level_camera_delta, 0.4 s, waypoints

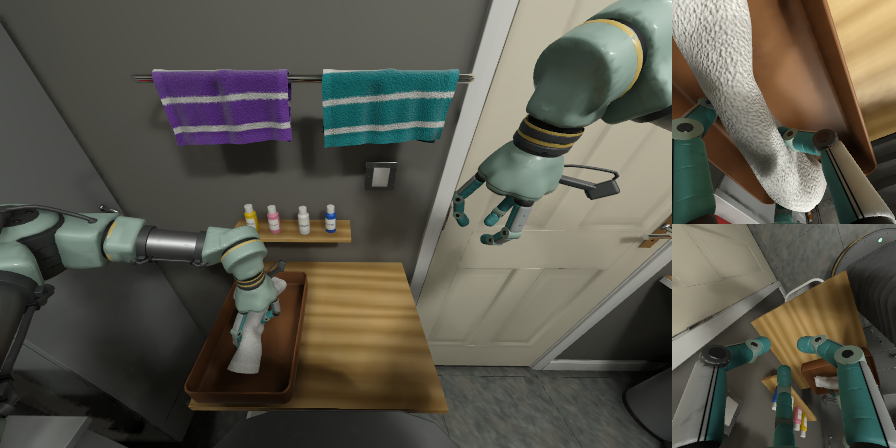R 255 228 321, 0 98 21, -87 10 -48, 36, tips 0 -26 147, 22 13 146, -22 13 147. L -181 523 322, 0 100 0, 100 0 -1, 80, tips 0 -4 140, 60 -36 146, -60 -36 146. Base. Head 0 35. Camera 598, 0 58 82, 100 0 0

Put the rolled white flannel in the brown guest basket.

R500500500500500500499t500500500i500500500m500500500 L500500500500500500499t500496497i498502501m502503501 E499500
